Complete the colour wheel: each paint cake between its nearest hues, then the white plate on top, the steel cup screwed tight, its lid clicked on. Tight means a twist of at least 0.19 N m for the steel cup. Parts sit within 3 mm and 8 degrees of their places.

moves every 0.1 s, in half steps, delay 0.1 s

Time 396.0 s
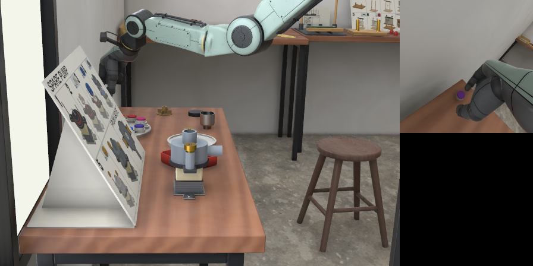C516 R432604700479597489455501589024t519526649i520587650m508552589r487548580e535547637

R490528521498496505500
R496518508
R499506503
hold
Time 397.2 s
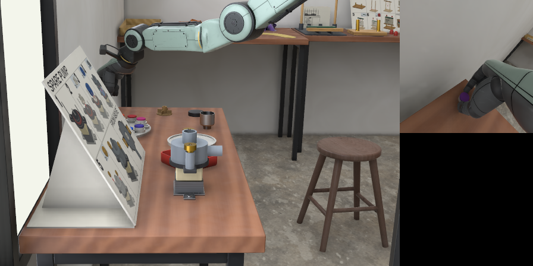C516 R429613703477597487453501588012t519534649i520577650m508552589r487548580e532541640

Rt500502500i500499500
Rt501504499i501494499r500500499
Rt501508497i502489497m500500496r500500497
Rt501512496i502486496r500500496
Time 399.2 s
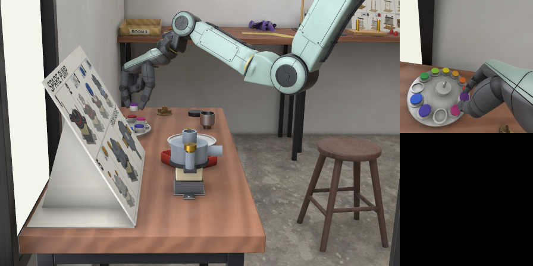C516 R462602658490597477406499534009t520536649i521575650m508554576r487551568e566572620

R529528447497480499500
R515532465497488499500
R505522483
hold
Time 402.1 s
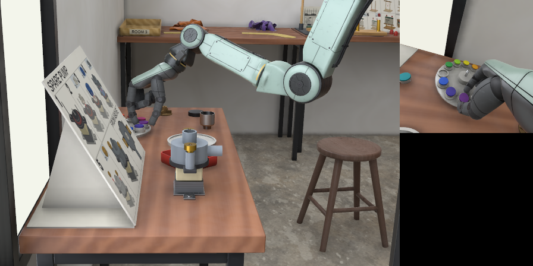C516 R466608648494597475403500524021t519529649i520584650m508554578r487550571e571575615

R490472450508492499500m500498509r500499506
R488478426514486497500m500498506r500499505
R486484409516482496500m500499505r500500503
R484488404518480498500m500500503
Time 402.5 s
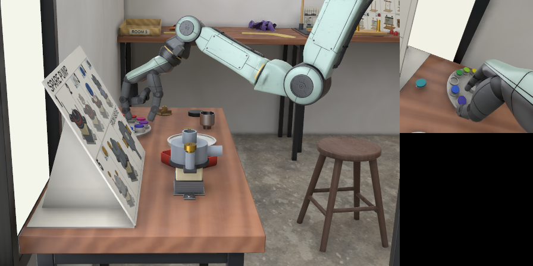C516 R464603634497599484401500515024t519526649i519587650m508552586r487548579e570575610

R484492404518480498500r500500501
R485498407516480498500m500501502
R487508418513484500500
R490516431509488501500
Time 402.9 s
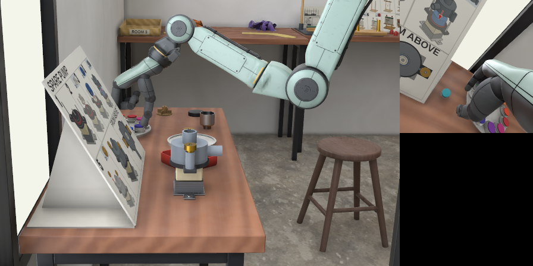C516 R461603614500600497400500501024t519526649i519587650m508552589r487548580e570576604

R494524455506492500500
R495528476503496501500
R497518491
hold
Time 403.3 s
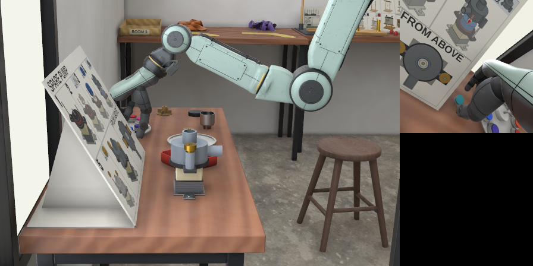C516 R459608608500600500400500497024t519526649i519587650m508552589r487548580e571576602

hold
hold
R500516500t500504500i500496500
R500530500t500507500i501492500
R502526499t500510500i501489500
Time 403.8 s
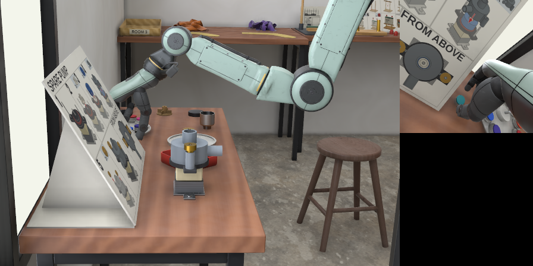C516 R459610608500600500400500497022t519528649i520585650m508552589r487548580e572576601

R500514500t500510500i501494500
R500508500t500504500i501494500
Rt500500499i500497499
Rt501504499i501492498m500500499r500500498
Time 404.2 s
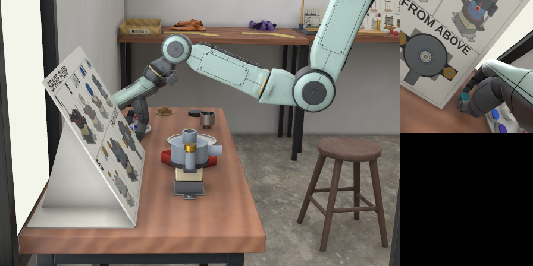C516 R459613608500600500400500497010t519535649i521577651m508552589r487548580e572577601

Rt501510497i501488496m500500496r500500496
Rt502512497i502488497
Rt502513497i502488497m500500496r500500496
R501498502500498500500t501512497m500500496r500500497
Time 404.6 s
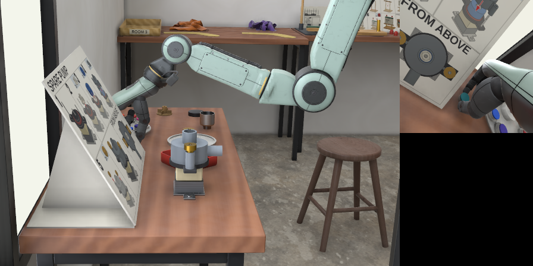C516 R459613608500600500400500497009t519535648i521575650m508553586r487548576e572577601

R499488503500494500500m500500496r500500497
R498478505500488500500m500500496r500501497
R493478511500478500500
R492482518500470500500m500500496r500501497
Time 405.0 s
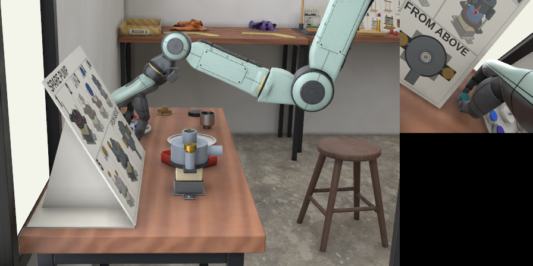C516 R459610609500600500401500487009t519535648i521575650m508553580r487549571e570576603

R489486521500466500500
R489490521500466500500m500500497r500501497
R490492519500466500500t502512497m500501498
R490494519500466500500
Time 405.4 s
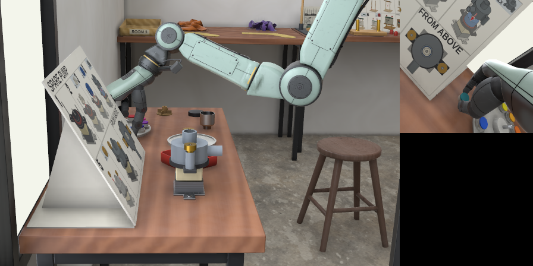C516 R457608613499600500406499465009t519535648i521575650m509553577r487550569e563573607

R490494519499466498500r500502499
R490494519499464498500
R492494518500464500500
R492496518500466500500
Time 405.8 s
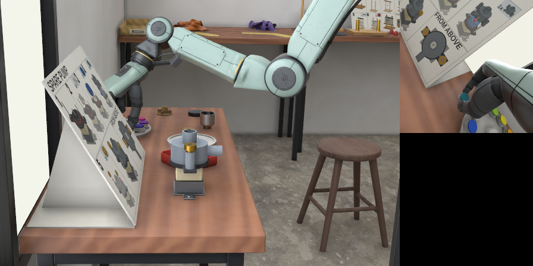C516 R455607617500600500419500441010t520535648i521575650m509554576r487552567e555569613

R492496518500466500500
R490496519500466500500
R490496519499466498500
R490496519499466498500
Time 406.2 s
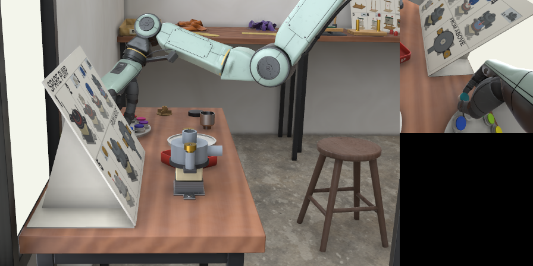C516 R453606621499600500438500422010t520535648i521575650m509554576r487552567e546562618

R489498521500466500500
R489498523500466500500
R489498523500468500500
R490502521500474500500
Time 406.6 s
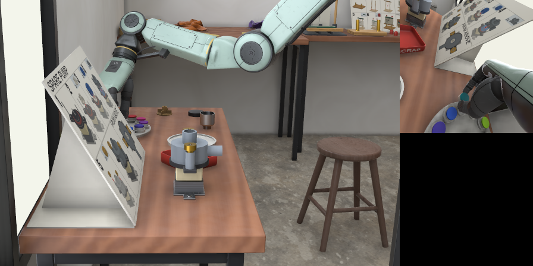C516 R450606626500600500463500407010t520535648i521575650m509554576r487552567e536554624

R492508518500482500500
R491512516500488500500
R495508508
R499502503
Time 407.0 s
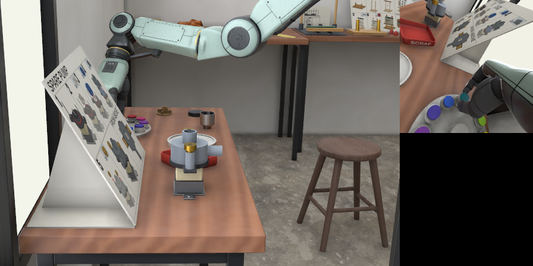C516 R448607629500600499473499404010t520535648i521575650m509554576r487552567e531548627

hold
R500500500
hold
R500504500
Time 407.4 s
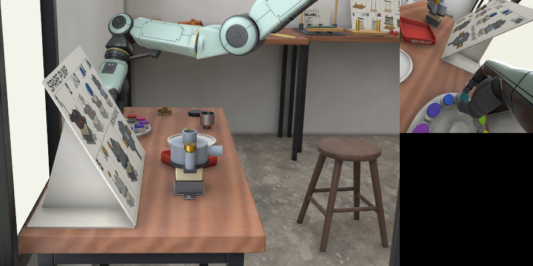C516 R449608630500600500472500404010t520535648i521575650m509554576r487552567e531548627

R500506500
R500506500
R500506500
R500508500
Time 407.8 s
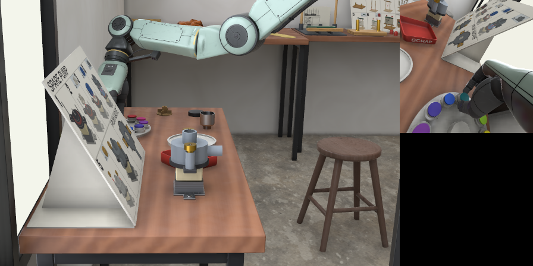C516 R448609630500600500472500404010t520535648i521575650m509554576r487552567e531548627

R500508500
R500508500
R500506500
hold
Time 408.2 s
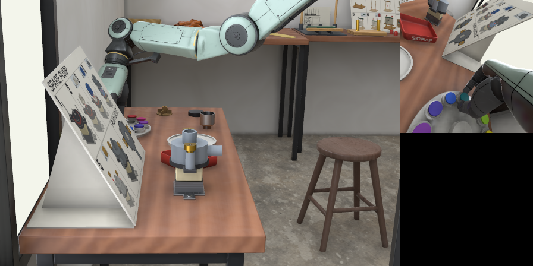C516 R448611630500600500472500404010t520535648i521575650m509554576r487552567e531548627

R500502500
hold
hold
R500500500t501509498i501491498
Rt500503499i500497499
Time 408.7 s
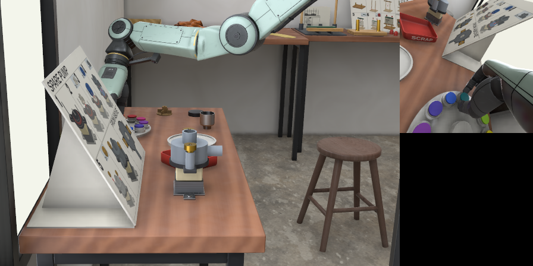C516 R448611630500600500472500404010t520535648i521575650m509554576r487552567e531548627

Rt500499500i500501500
R500498500
Rt500499500i500501500
R500498500
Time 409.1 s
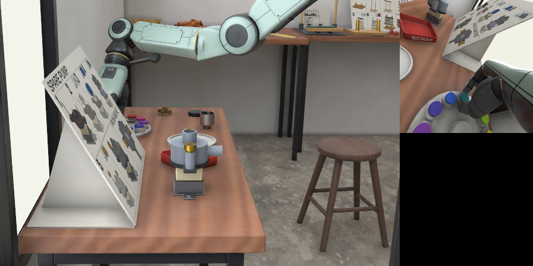C516 R448611630500600500472500404012t520534649i521577650m509554576r487552567e531548627

R500496500t500497500i499503500
R503490501t500494500i499507500m500499503r500498503
R515478499500504500500t500491500i499510500m500497505r500497507
R528470496500510500500t500490500i499511500m500499508r500497508
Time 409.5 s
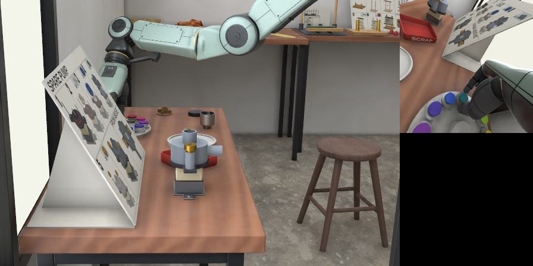C516 R449609630500600500472500404019t519529649i520582650m509553578r487551569e533550626

R543476495500516500500m499500507r500498508
R555484493500518500500t500497500m499501507
R559490491499520498500m500500505r500500504
R565492491499526498500
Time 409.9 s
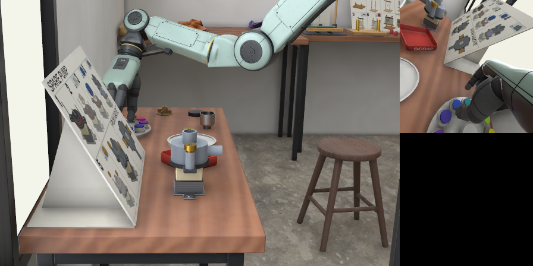C516 R459604628499600500461500408031t519521649i519591650m508552587r487548578e546561622

R571494491499530498500m500500502
R578494491499532498500
R579494490499534498500
R581498489499536498500
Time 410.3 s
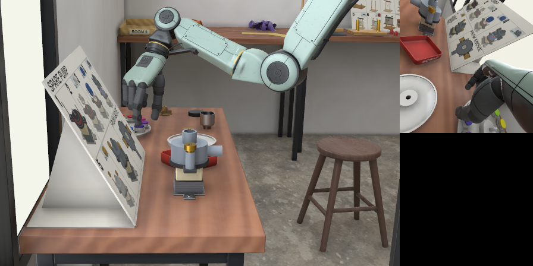C516 R477602626499600500438500422031t519522649i519591650m508552589r487549580e564572616

R583502489499536498500
R581508489500532500500
R578514491500528500500
R561524493499520498500
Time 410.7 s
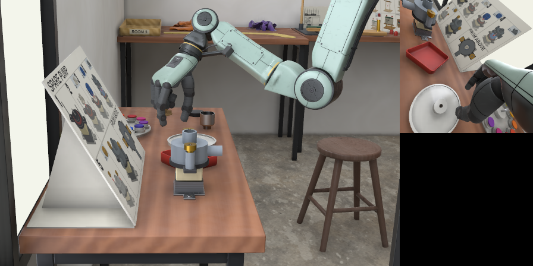C516 R492603624499600500422499438031t519522649i519591650m508552589r487549580e585579606

R537532495499512498500
R516526498
hold
hold
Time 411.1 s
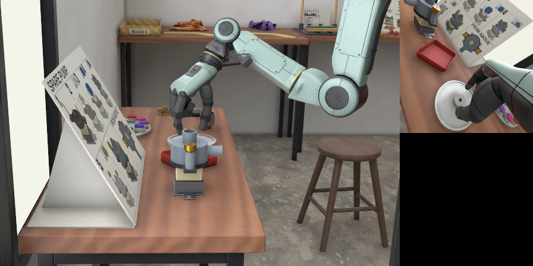C516 R500608623500600500417500444031t519522649i519591650m508552589r487549580e591580602

hold
R500514500t500502500i500496499
R500526500t500506500i500493500
R500524500t500509500i501490500
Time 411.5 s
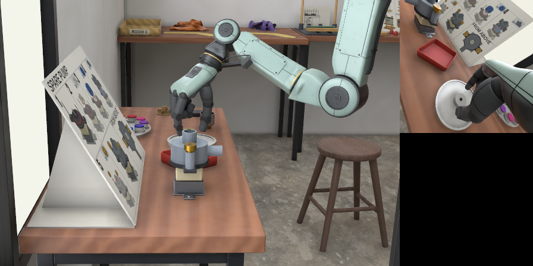C516 R500610623500600500417500444029t519522649i519589650m508552589r487549580e592580602

R500516500t500511500i501489500
Rt500509500i500494500
Rt500498500i500498500
Rt501506498i501492498m500500499r500500499
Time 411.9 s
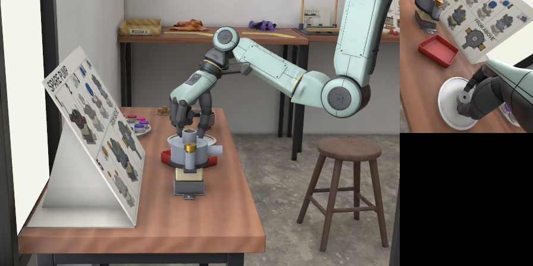C516 R500613623500600500417500444015t519531649i520580650m508552589r487549580e592580602

Rt502514496i503483495m500500496r500500496
Rt502518495i503481494
Rt501513497i502486496m500500496r500500496
R498496501t501515496i502485496m500500496r500500497
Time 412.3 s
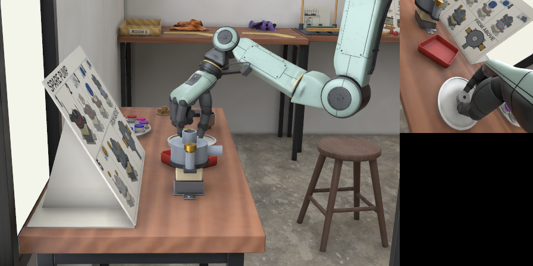C516 R500613623500600500417500444014t520532648i521578650m508552586r487549576e592580602

R489482504500502500500m500500496r500500497
R476466511500504500500m500500496r500500497
R451458524500508500500m500500496r500501497
R428458535500510500500t502515496i502484495m500500496r500501497
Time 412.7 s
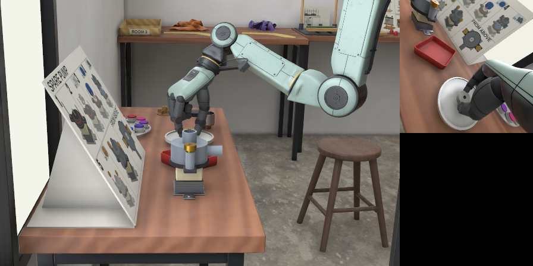C516 R496608625500600500416500446014t519532648i521578650m508552581r487549572e586579605

R416460539500512500500t502518496i503482495r500501497
R413464541500516500500t502520495i503479494m500501498r500501497
R411466541500516500500t503521494i504479493m500501498
R411466541501516502500i503479493m500502498r499502499
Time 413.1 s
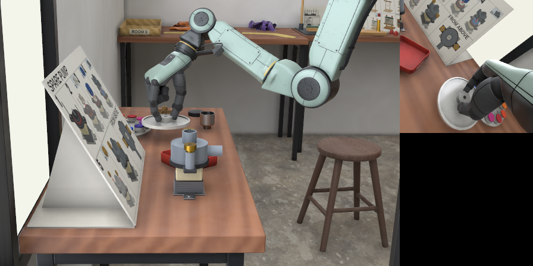C516 R475599635501600499410501456014t519532648i521577650m508553577r487550568e569574614

R410468544501516502500i503480493
R411472543501516502500
R418480538501514504500
R429492532501510504500
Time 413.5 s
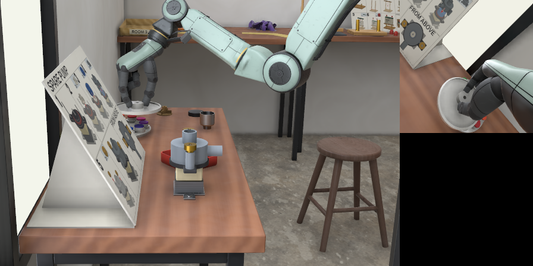C516 R458594643501600499406501465014t519532648i521577650m508554575r486552568e554566622

R449510525501506502500
R469522515
R488518507
hold
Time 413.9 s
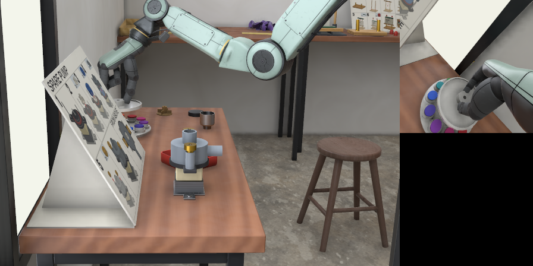C516 R448597648501600499405500469014t519532648i521577650m508554575r486552568e548562624

R502500499
hold
hold
R499504498
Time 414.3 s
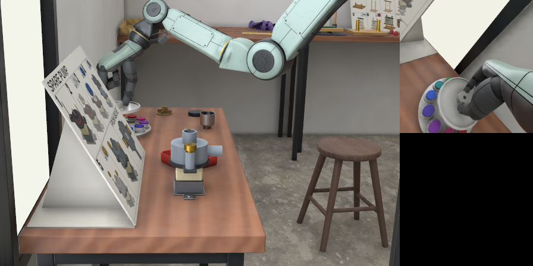C516 R448597648500600500405500469014t519532648i521577650m508554575r486552568e549563624

R499506498
R501508497
R502508499
R500510500
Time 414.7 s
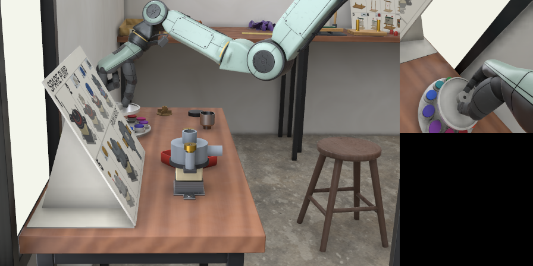C516 R448599648500600500405500469014t519532648i521577650m508554575r486552568e549563624

R500510500
R500510500t505521494
R500508500
R500508500
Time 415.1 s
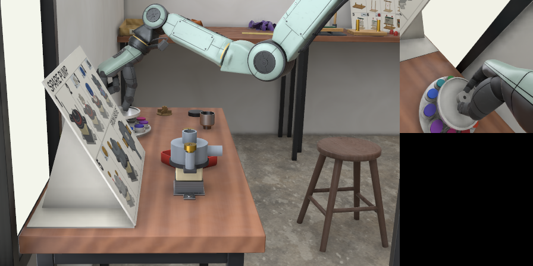C516 R448601648500600499405500469014t520532648i521577650m508554575r486552568e549563624

R500508500
R502512499
R500510500
R500510500
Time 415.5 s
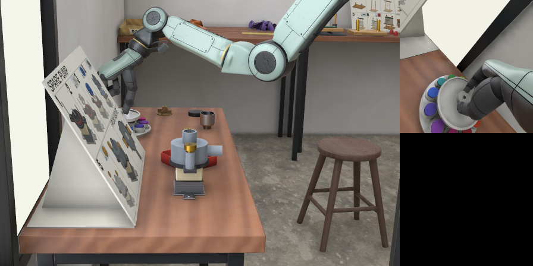C516 R448604648500600500405500469014t520532648i521577650m508554575r486552568e550563623

R500508500
R502508499
R502508499
hold
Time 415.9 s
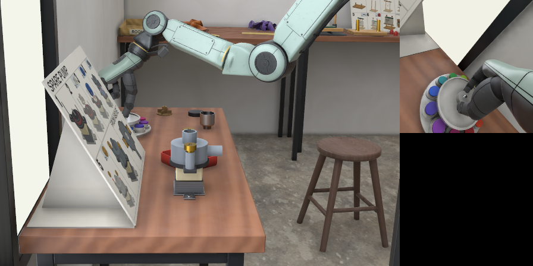C516 R448606648500600500405500469014t520532648i521577650m508554575r486552568e550564623

hold
Rt502516496i503484496
Rt501505499i501495499
Rt500499500i499500500
Ri499500500
R500498500t500499500i500500499
Ri500500499
R500494500t501497500i500502500
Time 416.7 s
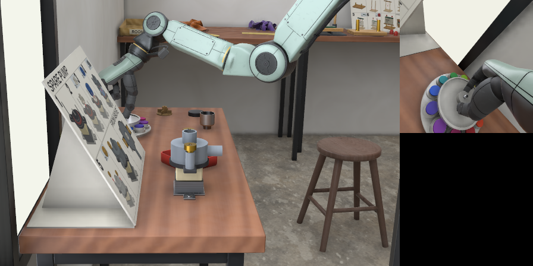C516 R448606648500600500405500469018t520530648i520580650m508554575r486552568e550564623

R502488499t500493500i499508500m500499504r500499503
R509472501t500490500i499512500m500498508r500499506
R523458504t499489500i499513500m500498509r500499506
R555460510t499493500i500508500m500499508r501499506
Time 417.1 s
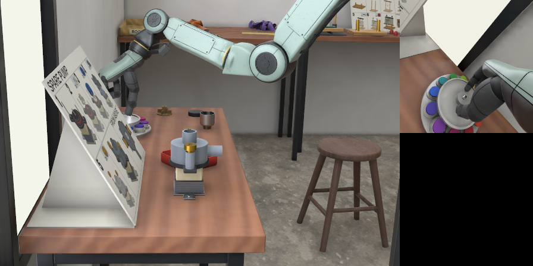C516 R449601648500600500405500469029t520522648i519590650m508553581r486551572e551564623

R585474516m500500506r501498505
R603488520t500499500r500498505
R608498520m500501502r500499503
R608504520
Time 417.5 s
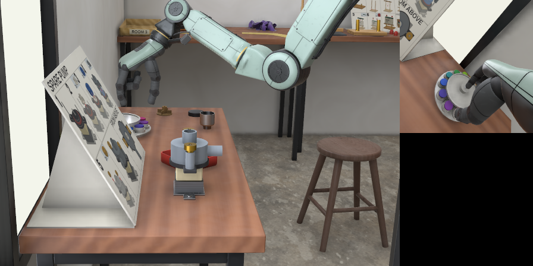C516 R468596651499600500405499469037t519517648i519595650m508552588r486549579e565571621

R608506520m500500501
R609506520
R607508518
R598510517
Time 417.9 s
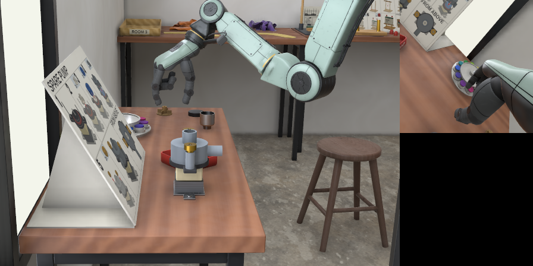C516 R492597656499600500405499469037t519517648i519595650m508552590r487549579e579576617

R586512515
R566518512
R544522509
R523516504501500497500
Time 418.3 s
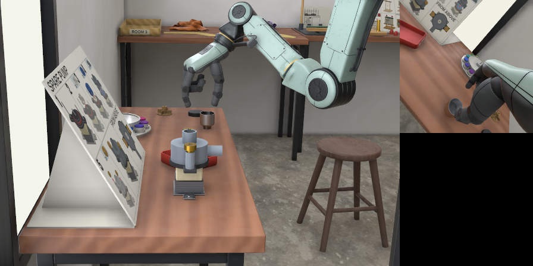C516 R509601659499600500405499469037t519517648i519595650m508552590r487549579e587578613

hold
hold
hold
R500520500t500503500i500497500
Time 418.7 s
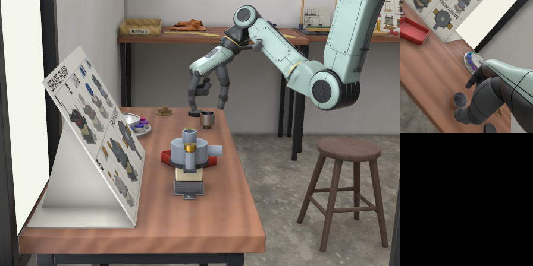C516 R510601659500600500405500469037t519517648i519595650m508552590r487549579e588579612

R500540500t500507500i500493500
R502536499t500510500i500490500
R500522500t500511500i501489500
Rt500501500i500498500
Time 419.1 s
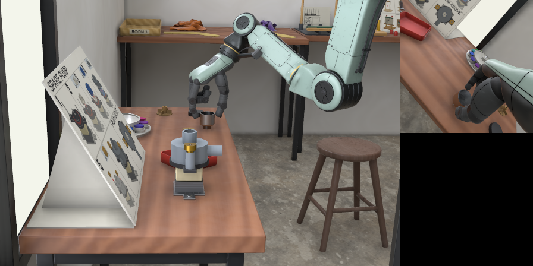C516 R510608659500600500405500469026t520525649i520587650m508552590r487549579e589579610

R500502500t501506499i501493499m500500498r500500498
Rt501512497i501488497m500499496r500500496
Rt501516496i502484496
Rt501515497m500500496r500500497
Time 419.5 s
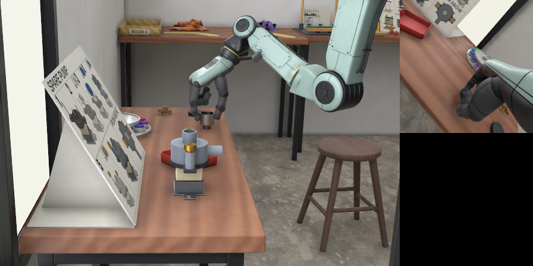C516 R510609659500600500405500469020t520528648i520583649m508552587r487549576e589579610

Rt501516497i503484497m500500496r500500497
R498496501m500500496r500500497
R489482498500496500500m500500496r500501497
R473468495500488500500m500500496r500501497
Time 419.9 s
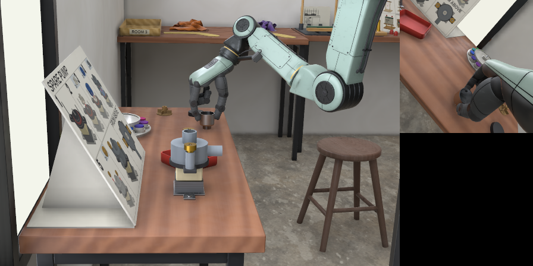C516 R510608659500600500405500469020t520528648i521583650m508552582r487549573e588579611

R450466491500480500500
R431470487500472500500m500501497r500501497
R425474487500466500500
R425478487498464501500
